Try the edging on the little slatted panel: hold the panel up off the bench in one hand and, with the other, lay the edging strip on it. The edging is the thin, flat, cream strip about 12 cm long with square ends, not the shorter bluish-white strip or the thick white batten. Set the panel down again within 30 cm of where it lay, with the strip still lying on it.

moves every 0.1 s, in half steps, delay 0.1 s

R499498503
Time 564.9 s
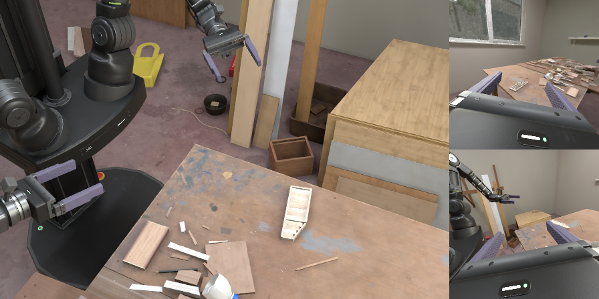C546 R411738462573518566568488428110e299709472 L501740559535509407407516466110e426667631

R504502503500502500500 L503500496
R511506503499504503460 L507502492503502501487
R523518501499510507460 L518508479506504503500
R537530500500518509460 L531514465507506505500
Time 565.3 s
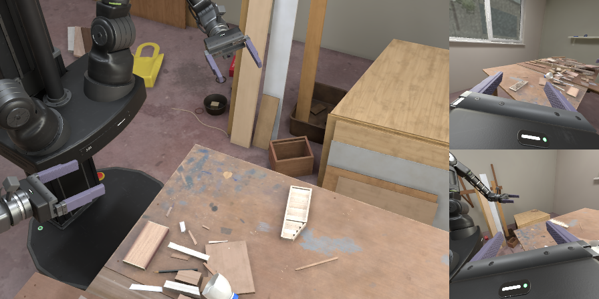C546 R414740462575520563566490425100e299707472 L503741556534511407407516468097e428667629

R547540499500522512460 L539520451510508506500
R555550497501526515460 L544524442513508507500
R558552498502530517460 L545526437514508508500
R555552497500530516463 L544528435514508508500
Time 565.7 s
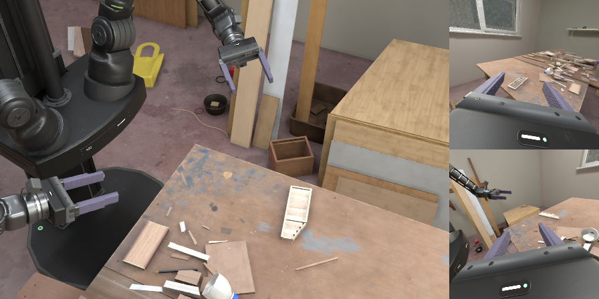C546 R426750462583528548551497414064e302704472 L512746544526521406404513476097e439669618

R553550496500530516500 L544530435513506507500
R553548496500532516500 L543532433512506505500
R550544495500532513500 L542534436512504505500
R545542496500534513500 L541534437512504505500
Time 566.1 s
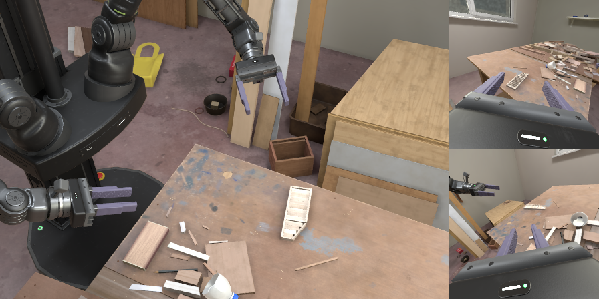C546 R438761461588537529530502405036e306701470 L522754529520531407402510483097e449674605

R541542496499534514500 L540536435512504505500
R537540496499534514500 L538538436512502505500
R531538494500534512500 L536542437512502505500e532538437
R524538494500534512500 L533544436512502505500e529544436
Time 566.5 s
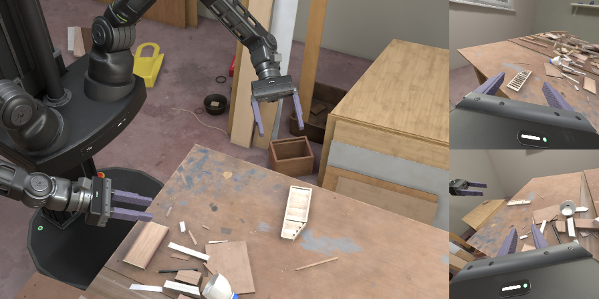C546 R446771459589546506505504400036e311701467 L530763514515540410401507487097e457681592

R519536492499534510500 L532548437512502505500e529548441
R515534490499536510500e530520472 L528552439512504505500e527552444
R510534490499536510500e534522470 L521554443512504505500
R506532490498534508500e536530469 L516558446512504505500
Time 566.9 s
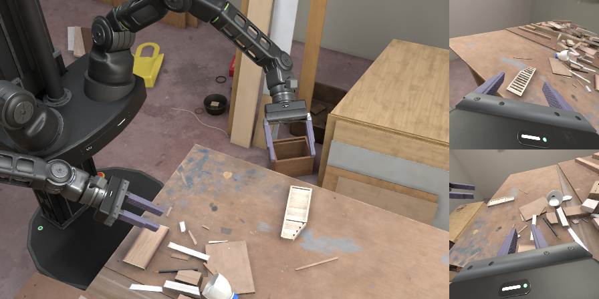C546 R450779457583553483479503402036e317706461 L536774500510549414400504491097e463693579

R505528493498530505500e537536468 L514552454512504505500
R506524494497526504500e538536470 L510544465512504505500
R507520496496518502500e535532476 L506532478509504504500
R507514496496512502500 L504518486
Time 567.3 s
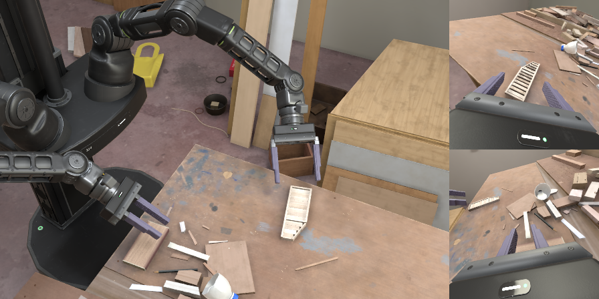C546 R452785456577554468461501408036e325714455 L539785491504557418400500495097e466704572

R505508497498506501500 L502506495501502502500
hold
hold
L499498503
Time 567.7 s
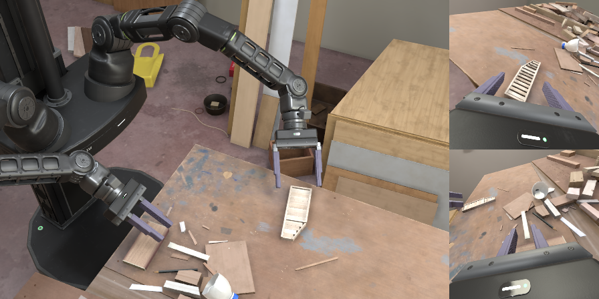C546 R452786455576554465458500409036e327715454 L539786490503557418400500496097e467706571

hold
hold
R499496503 L499496503
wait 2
R500500500 L500502500
R507514496 L500514491
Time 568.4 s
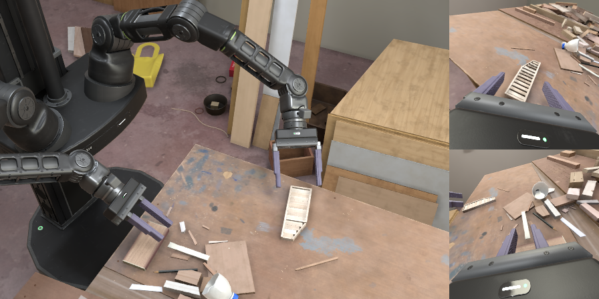C546 R452786455576554465458500409036e327715454 L539785490503557418400500496097e467706571

R519528492 L500528479
R524536489 L501538472
R524538489499502498493 L500538470
R519530492 L499528478
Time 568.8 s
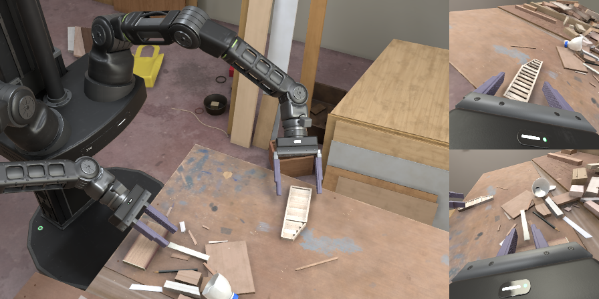C546 R457792453576554465458500409036e332724450 L539792486503557418400499496097e468713568

R510518497500500500500 L499516489
R502506499 L499506498
R500500500
R500498500500500500496
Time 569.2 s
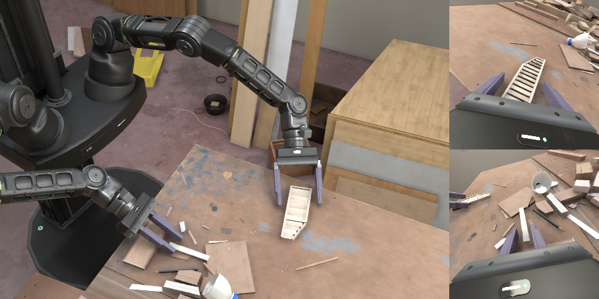C546 R459796452576554465458500409029e333726450 L539796483503557418400500496097e469716567

R499498503500500500493 L498498501500500500493
R499498503500500500493
R499498503500500500493
R498498501500500500493 L499498503500500500493
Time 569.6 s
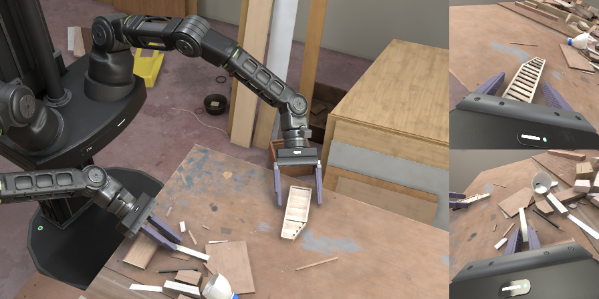C546 R459796452576554465458500409015e333726450 L539796483503557418400500496090e469716567

hold
L498498501500500500493
R499498503500500500494
R498498501500500500504 L498498501500500500493
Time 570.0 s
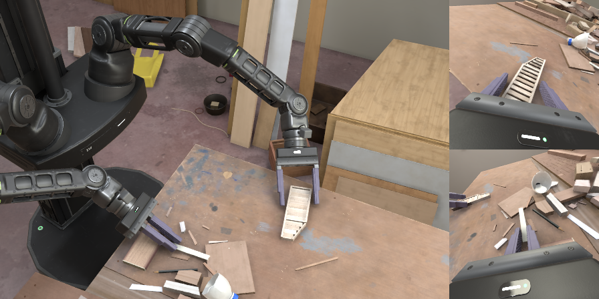C546 R459796452576554465458500409015e333726450 L539796483503557418400499496078e469716567

hold
L499498503499500498493
hold
L499500503500500500493
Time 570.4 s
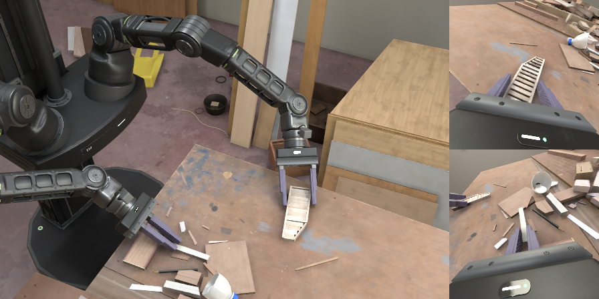C546 R459796452576554465458501409015e333726450 L539796483503557418400500496064e469715567

hold
L498498501500500500493
hold
L498498501500500500493
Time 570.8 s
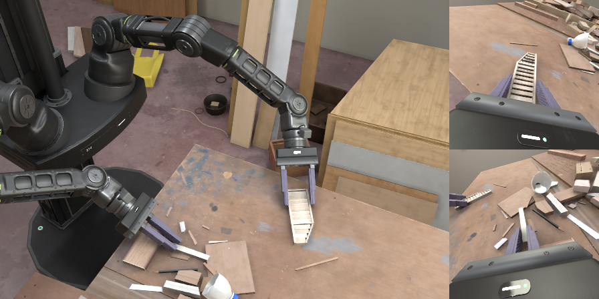C546 R459796452576554465458500409015e333726450 L539796483503557418400500496059e469716567

L499498503500500500504
R501498502
hold
hold
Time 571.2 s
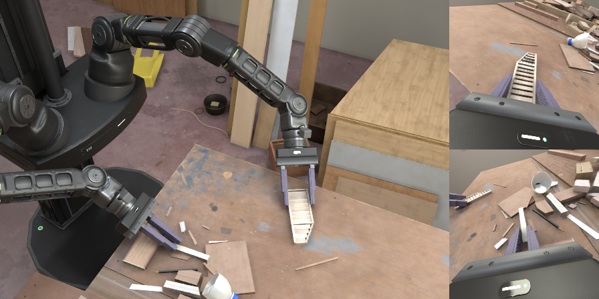C546 R459796452576554465458501409015e333726450 L539796483503557418400500496059e469716567

hold
hold
hold
R498488501 L498494501
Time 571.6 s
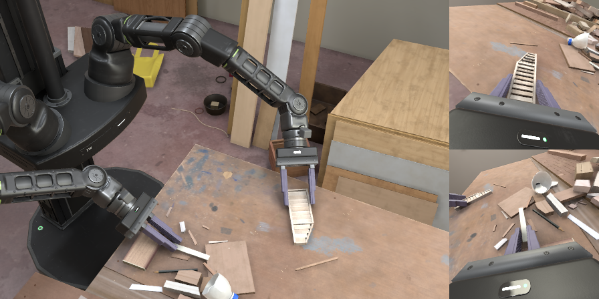C546 R459796452576554465458500409015e333726450 L539796483503557418400500496059e469716567

R499472503500498500500 L496486502
R507452508500492500500 L493474504500502500500
R515434515499484498500 L490464508500504500500
R525422521498476496500 L484458509498506501500
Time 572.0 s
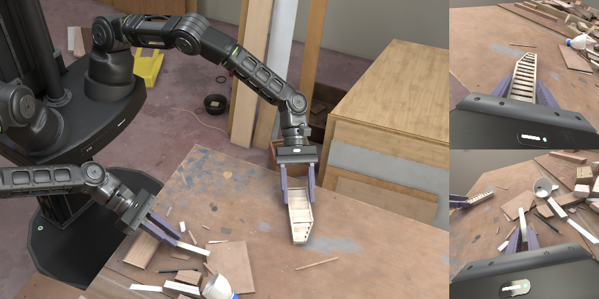C546 R460788453578554468462500408015e332716452 L539792483503557418400500497059e468712568

R531420527498472496500 L477454508497510499500
R536426528497468495500 L473456508497514499500
R538438532499466494500 L472460511497514499500
R538450532499466494500 L470464512497514499500e492480502
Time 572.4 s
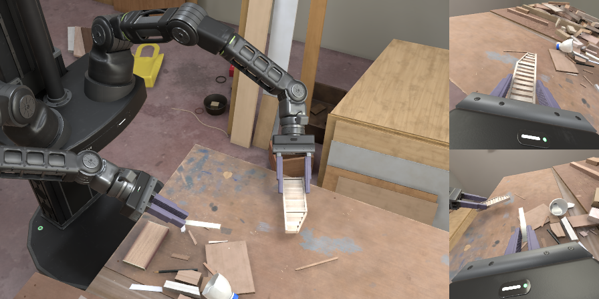C546 R467773458584551485483500401015e333701458 L534783485496556417400500505059e466706570

R536460533500466496500 L467466511500514500500
R532476533501464497500 L463476511500516500500
R527488533501462497500 L462488514500518500500
R524494532499464498500 L461494517500518500500
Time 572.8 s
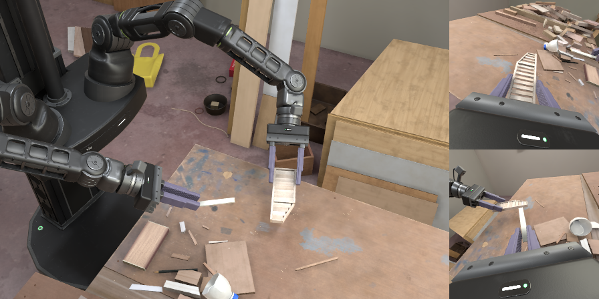C546 R475766465587549508510500400015e341694461 L527777487487556418401501516059e464701571

R524496532498464501500 L459496518501516502500
R524498532499464503500 L459496518503516501500
R524500532497464504500 L462498518503516501500
R524504532497464506500 L461498517501518502500e503496514
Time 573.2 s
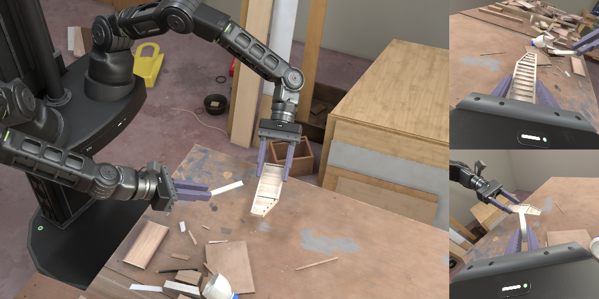C546 R481765471581550531537499407015e353692462 L518777491477557421404501528059e463699572

R524506532495466507500 L459500518501518502500e508496523
R524508532493466508500 L460498519500516500500e508494523
R524510530493466508500 L462498518500516500500e506496519
R524510530493468508500 L464498517502518499500e507498517
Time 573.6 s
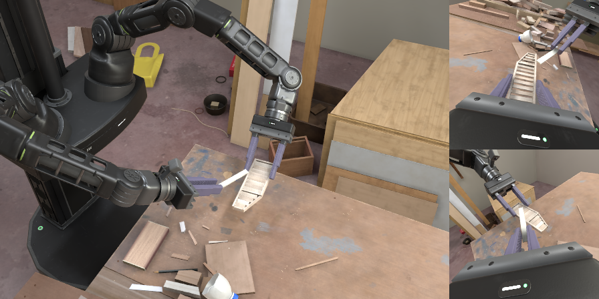C546 R486767478567556549560499420015e367695463 L510777494468557424408500539059e464697577

R524508530492470507500 L464500517502516499500e504498511
R519506526494472506500 L470498516500514500500e503498510
R516504521497478504500 L475498513499512503500e503502510
R511500512498486501500 L482498510e505502509
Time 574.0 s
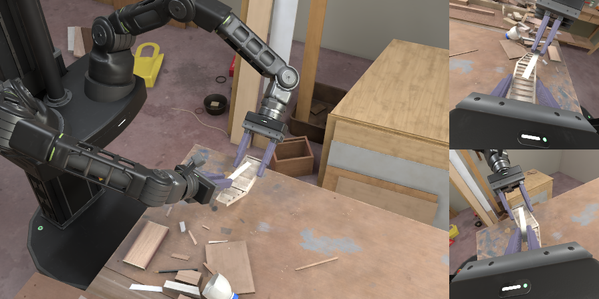C546 R491769484551561560577499436015e380701464 L503777498460557429413500549059e465696580

R506498506500492500500 L488498507500504500500e504502507
R502496504500496500500
R501498502500498500500
hold
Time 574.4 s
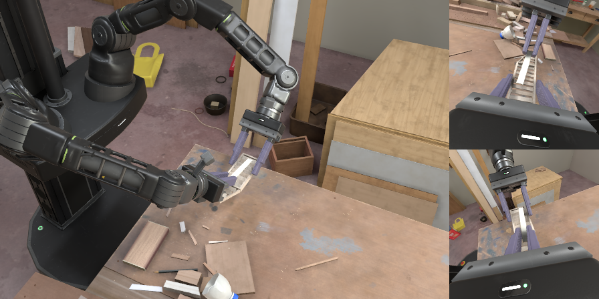C546 R493769485547562563580499440015e382703465 L501777499457557430414500552059e465695581

hold
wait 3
L497498499
hold
hold
